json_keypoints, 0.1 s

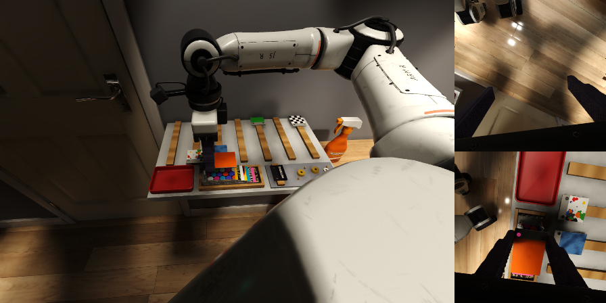R 409 -228 101, 0 0 -100, 80 -60 0, 55. L 406 246 254, 0 0 -100, 0 100 0, 128. Base. Head -40 46. Camera 132 -52 461, 53 -45 -72, -65 -76 0
{"right": {"points": [408.2, -227.7, 220.6, 378.4, -205.1, 100.5, 438.8, -250.3, 100.7]}, "left": {"points": [405.5, 245.6, 374.2, 405.5, 319.5, 254.2, 405.6, 171.5, 254.2]}, "base": [0.0, 0.0, 0.000], "head": [-0.706, 0.801]}

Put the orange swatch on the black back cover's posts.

{"right": {"points": [411.2, -222.6, 217.7, 385.9, -203.3, 97.6, 437.6, -241.8, 97.8]}, "left": {"points": [405.3, 245.4, 374.4, 405.2, 319.4, 254.4, 405.3, 171.4, 254.4]}}
